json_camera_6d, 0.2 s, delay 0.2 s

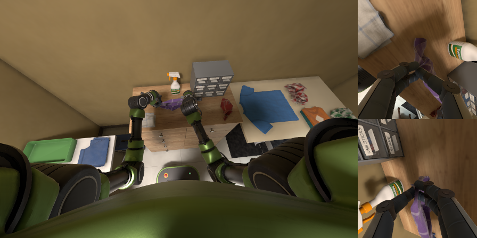R 58 -131 851, 1 -1 100, -2 100 1, 0, tips 0 -6 146, 12 3 148, -12 3 147. L -140 -115 842, 18 15 97, 47 -88 4, 0, tips 0 5 145, 12 -5 147, -12 -3 146. Base. Camera 1015, 0 -46 -89
{"right": {"position": [0.058, -0.131, 0.851], "rotation": [1.000, 0.020, -0.010, -0.020, 1.000, 0.010], "gripper": 0.000, "thumb": [0.000, -0.006, 0.146], "index": [0.012, 0.003, 0.148], "middle": [-0.012, 0.003, 0.147]}, "left": {"position": [-0.140, -0.115, 0.842], "rotation": [-0.863, -0.451, 0.227, 0.472, -0.881, 0.044], "gripper": 0.000, "thumb": [0.000, 0.005, 0.145], "index": [0.012, -0.005, 0.147], "middle": [-0.012, -0.003, 0.146]}, "base": [0.000, 0.000, 0.000]}

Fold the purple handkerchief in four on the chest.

{"right": {"position": [0.063, -0.074, 0.874], "rotation": [1.000, 0.012, -0.006, -0.012, 1.000, -0.017], "gripper": 0.000, "thumb": [0.000, 0.007, 0.140], "index": [0.012, -0.008, 0.143], "middle": [-0.012, -0.007, 0.142]}, "left": {"position": [-0.136, -0.058, 0.866], "rotation": [-0.869, -0.443, 0.221, 0.474, -0.873, 0.116], "gripper": 0.000, "thumb": [0.000, -0.015, 0.134], "index": [0.012, 0.012, 0.138], "middle": [-0.012, 0.013, 0.138]}, "base": [0.000, 0.000, 0.000]}
